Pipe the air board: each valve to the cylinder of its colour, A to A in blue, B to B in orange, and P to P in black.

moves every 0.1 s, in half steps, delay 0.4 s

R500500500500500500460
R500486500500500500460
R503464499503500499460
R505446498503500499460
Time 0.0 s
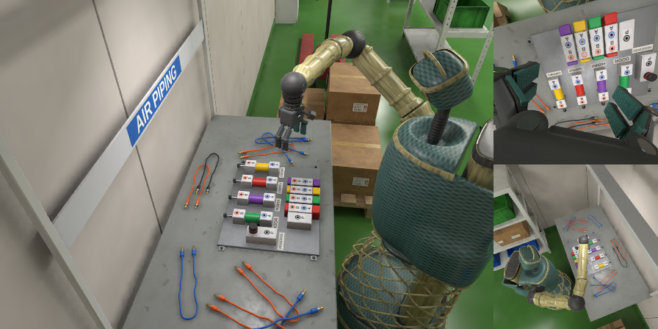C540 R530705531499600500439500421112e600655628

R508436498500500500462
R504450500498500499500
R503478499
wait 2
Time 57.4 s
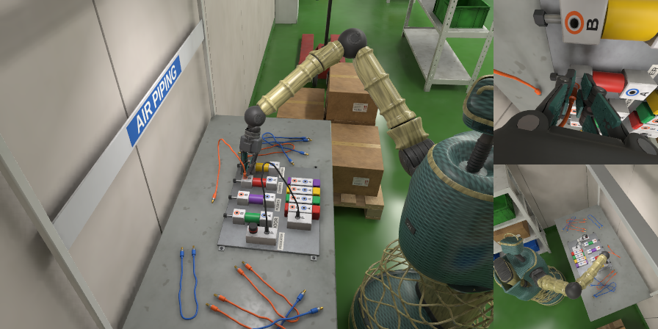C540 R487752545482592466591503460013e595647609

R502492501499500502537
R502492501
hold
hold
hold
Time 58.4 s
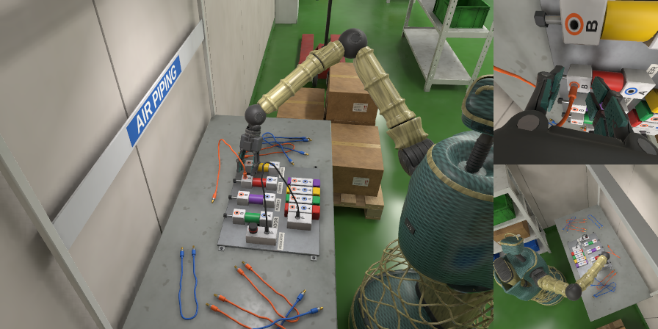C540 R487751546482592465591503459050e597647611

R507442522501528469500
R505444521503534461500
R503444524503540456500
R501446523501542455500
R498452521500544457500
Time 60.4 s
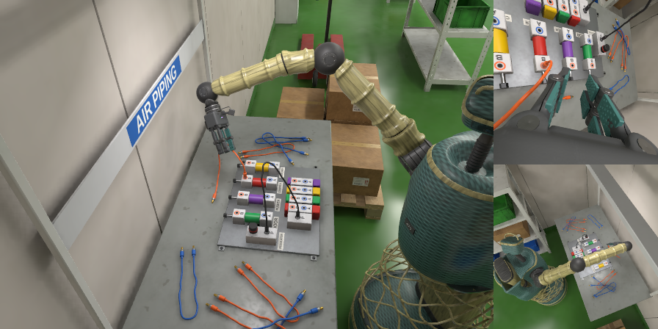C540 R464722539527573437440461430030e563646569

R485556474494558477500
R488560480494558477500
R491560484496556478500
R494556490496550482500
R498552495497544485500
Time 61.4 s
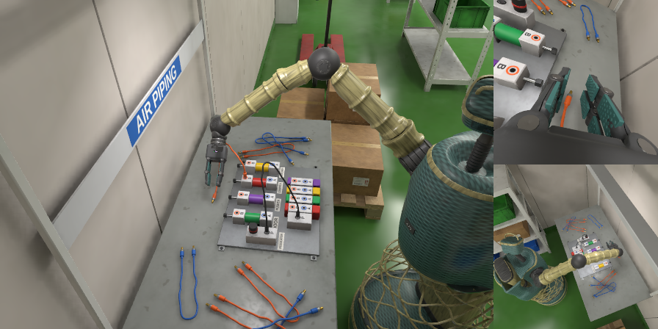C540 R453749524485562423401496517030e562647566

hold
hold
R500516500500504500500
R497532501500508500500
R497532501
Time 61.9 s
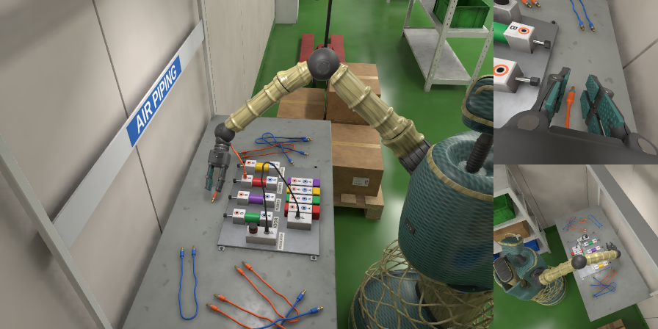C540 R453755524479562424403499526030e561648566

R500522500
R503514499
R501506498500500500470
hold
hold
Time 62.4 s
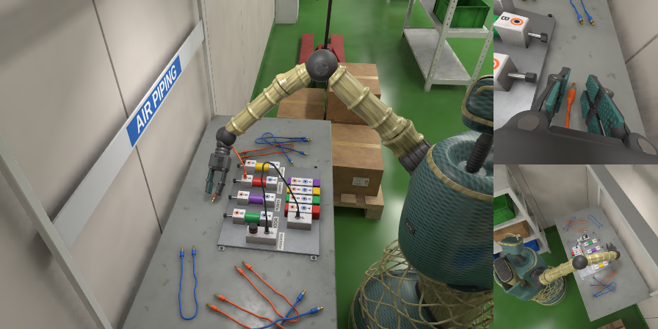C540 R453761524477562425404499529030e559650568

hold
R501496498500498500500
R503482499501488503500
R504464500503476506500
R507454499504464509500
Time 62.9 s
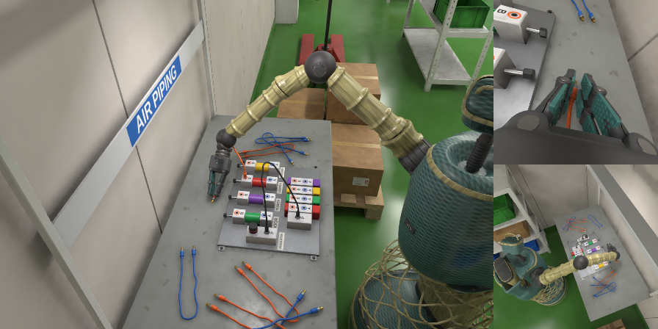C540 R453762524477561425404499529013e559651568

R513454498504454514500
R519452499504446518500
R524444501503442520500
R536436501502442522500
R545434501501442523500e513482498
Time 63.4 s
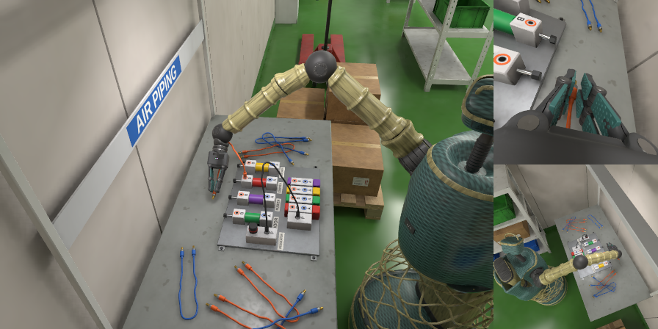C540 R454755524487562423401495512013e559650567

R554434501501442523500
R560438502500442525500
R565446505499442527500
R567456506498442529500
R564476507497444530500
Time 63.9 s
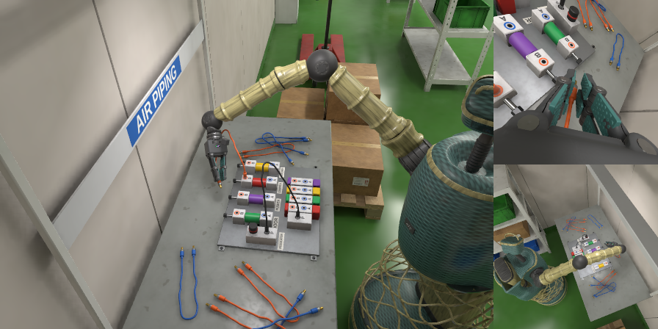C540 R462740525515566426411476461013e561648567

R562492506497444532500
R561506505498446533500
R559516504497448535500
R560522498496448537500
R562526494498450538500
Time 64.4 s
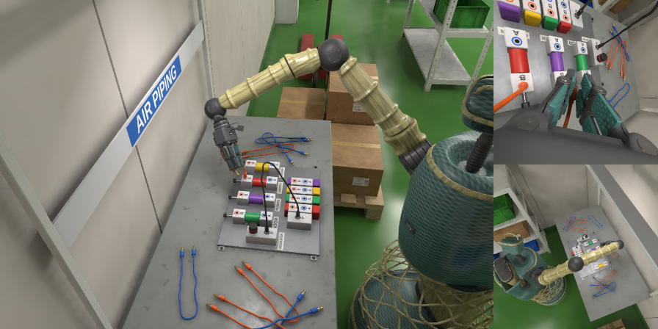C540 R479728526533573440453457423013e570640571

R567522485497452539500
R571516477496454541500
R576508468497454544500
R581502459499456545500
R583496451499458545500
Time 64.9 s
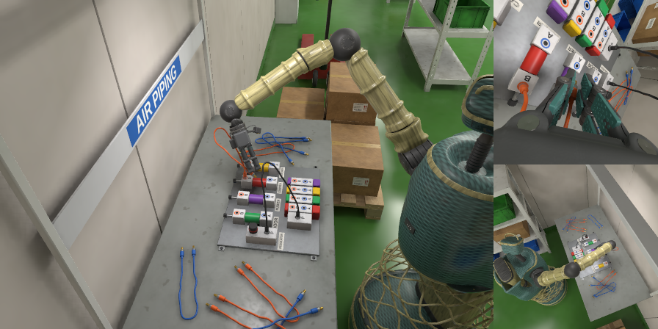C540 R496733527533583455512449415013e582634579

R579494449500460543500
R564498457499470536500
R545502467499478527500
R537504472499480522500e528506528
R536508471500480525500e513530557
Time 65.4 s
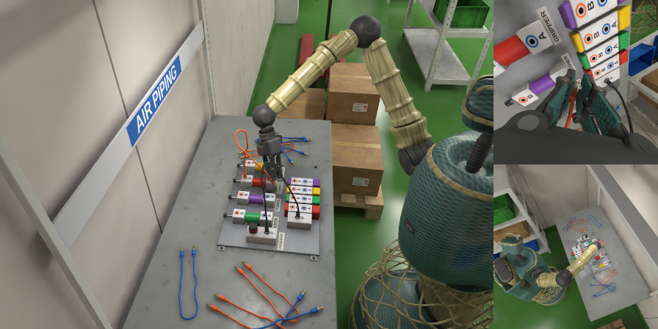C540 R519735515510593465569468435013e607625589

R529522470500480530500e504528548
R522536471500482525500e494516520
R510546473501488516500e478512502
R501542485e473506490
R498522495499500502500e485502494
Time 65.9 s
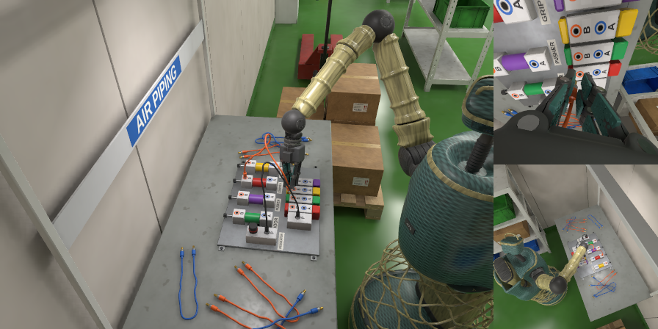C540 R530736507494594466586488451013e614626596

R501506498499500502500
hold
R500498500
hold
hold
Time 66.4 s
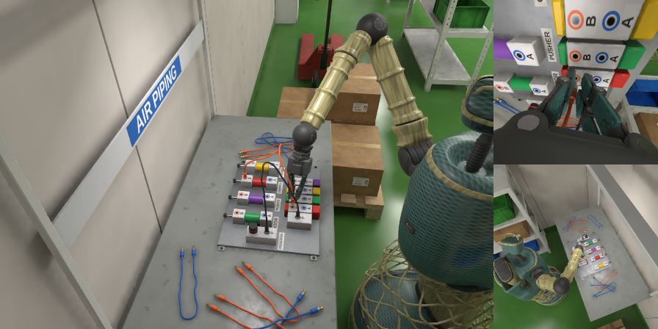C540 R533746501485592465591500459013e609629597

hold
R500484500495492497500
R498470499488480496500
R493468505483470493500
R489470508481460492500
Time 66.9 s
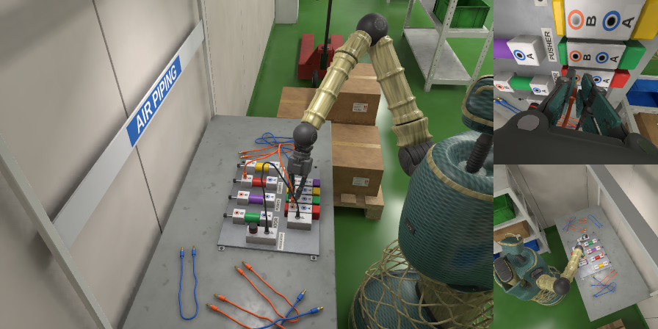C540 R533746501484592465591500460013e609629597

R486478506482450495500
R483484502484446496500
R481488501489442499500
R480490499495440502500
R480490496497440505500
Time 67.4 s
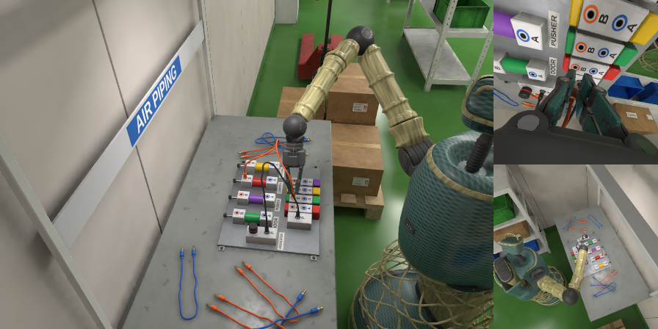C540 R531738503503587450599492492013e602652619

R480492494498442508500
R483500493501444512500
R489510492502446513500
R496526491502454513500
R505540491502464510500
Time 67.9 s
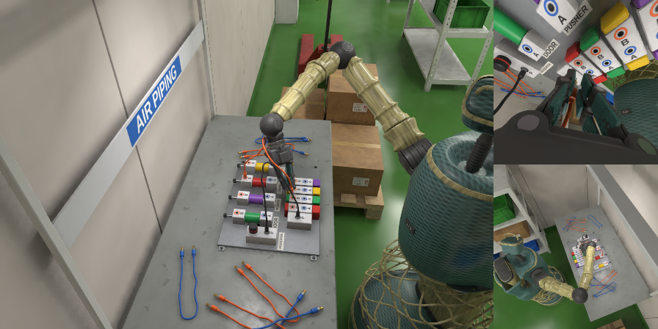C540 R526736503527584453591494542013e590663619

R509546491501476507500
R509544491500488504500
R507526495
R504508497
hold
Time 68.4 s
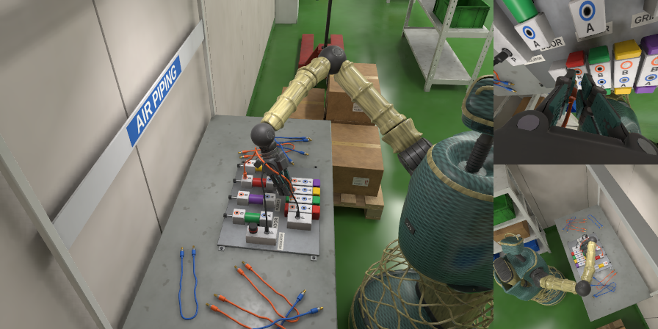C540 R524744501535588469564502577013e577664610

hold
R502504501
R502508501
R503510499
R501512498
R501516498502500501500
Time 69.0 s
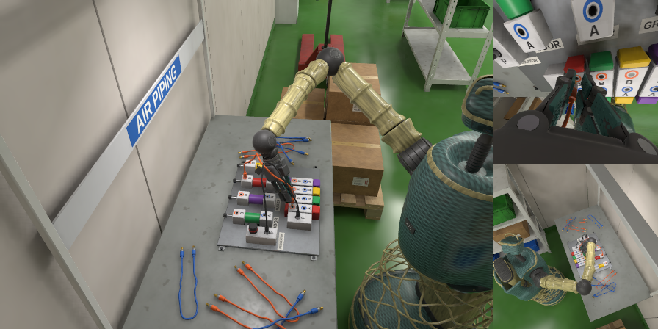C540 R525747500535589469563502578013e576665610

R501518498503500504500
R504524497
R504532497504500505500e491506495
R504536497506500506500
R505538496506500506500
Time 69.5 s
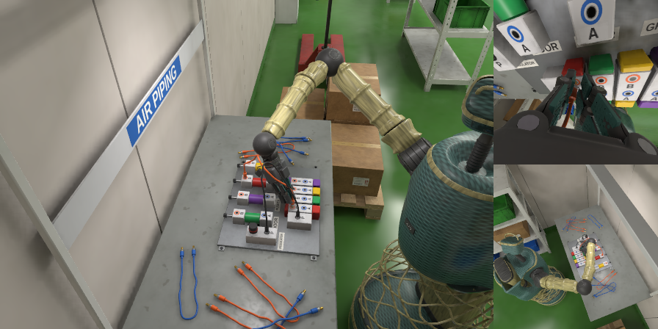C540 R525750500535589470563502578013e575666609

R504538497
R501536498
R500524500500498500500
R499510502496498495500
R499504502494500494500
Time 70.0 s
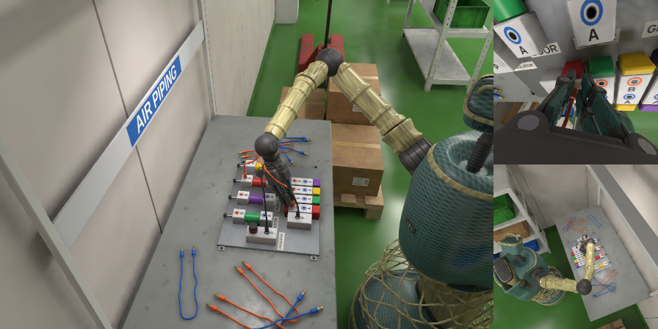C540 R526752500533590471563502578013e575666609

R497500501
R497500501495498497500
hold
hold
R496500503496500498500
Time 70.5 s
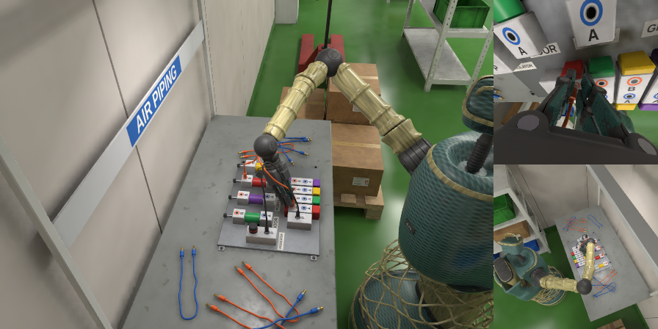C540 R526752500534590471563501577013e575666609

R496504503498500499500
R497514501499500502500
R500528500503498504500
R501536498503498506500
R504542497505500507500
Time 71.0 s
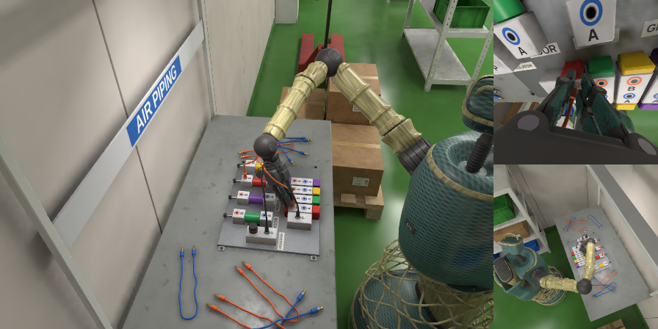C540 R526752500534590472563501578013e575666609

R500544500
hold
R501544498
hold
hold
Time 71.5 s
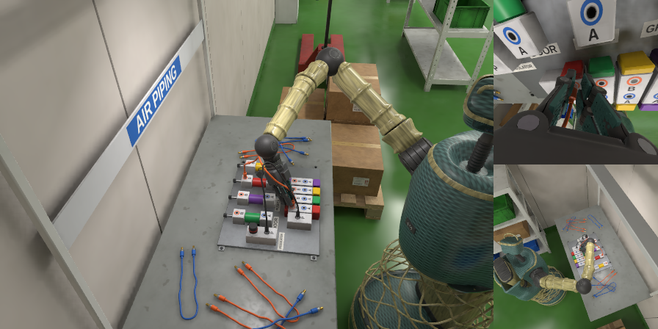C540 R526752500532591473563501578013e575664608

R500540500
R499526502498500499500
R496510503494500494500
R495504504494500494500
R495500504493498496500
hold
